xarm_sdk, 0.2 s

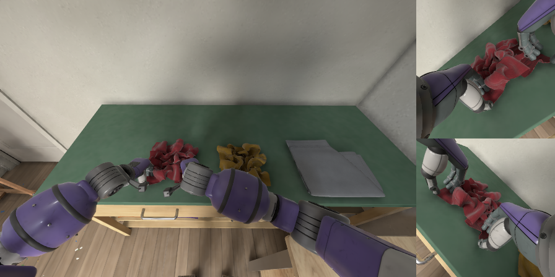R 376 72 152, 0 0 -100, 96 29 -1, 24, tips 15 27 124, 21 66 125, 4 66 126, -12 67 122. L 380 232 152, 0 0 -100, -100 8 0, 24, tips 15 -28 124, 21 -66 125, 4 -66 125, -12 -67 122. Base. Head 0 49. Camera 96 0 713, 66 0 -75, 0 -100 0
right.set_servo_cartesian([376.2, 72.4, 151.6, -179.7, 0.0, 106.6])
right.set_gripper_position(216)
right.move_thumb(15.2, 27.0, 124.4)
right.move_index(20.9, 66.4, 125.3)
right.move_middle(3.9, 66.4, 125.6)
right.move_ring(-12.3, 66.6, 121.8)
left.set_servo_cartesian([379.9, 232.3, 152.4, -180.0, -0.1, -94.6])
left.set_gripper_position(209)
left.move_thumb(14.9, -27.6, 124.1)
left.move_index(20.9, -66.3, 125.0)
left.move_middle(3.9, -66.2, 125.1)
left.move_ring(-12.4, -67.4, 121.9)
base.move(0.0, 0.0, 0.0)
head.move(0.0, 48.8)

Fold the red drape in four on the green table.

right.set_servo_cartesian([375.2, 72.5, 148.1, -179.7, 0.0, 106.6])
right.move_thumb(15.4, 26.6, 124.0)
right.move_index(21.0, 67.0, 125.3)
right.move_middle(3.9, 66.3, 125.6)
right.move_ring(-12.3, 66.6, 121.9)
left.set_servo_cartesian([379.9, 232.4, 148.6, -180.0, -0.1, -94.6])
left.set_gripper_position(208)
left.move_thumb(15.1, -27.5, 124.1)
left.move_index(20.9, -66.4, 125.0)
left.move_middle(4.7, -66.4, 125.2)
left.move_ring(-12.5, -67.3, 121.9)
